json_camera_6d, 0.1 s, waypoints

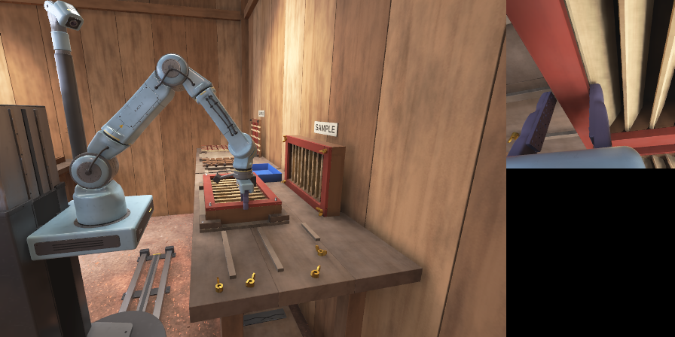R -35 117 861, 0 97 23, -22 -23 95, 41. Base. Camera 391, 0 -97 -23
{"arm": {"position": [-0.035, 0.117, 0.861], "rotation": [-0.976, 0.050, -0.211, -0.217, -0.228, 0.949], "gripper": 0.041}, "base": [0.000, 0.000, 0.000]}

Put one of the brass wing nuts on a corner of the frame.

{"arm": {"position": [-0.035, 0.106, 0.860], "rotation": [-0.975, 0.049, -0.215, -0.220, -0.225, 0.949], "gripper": 0.041}, "base": [0.000, 0.001, 0.000]}
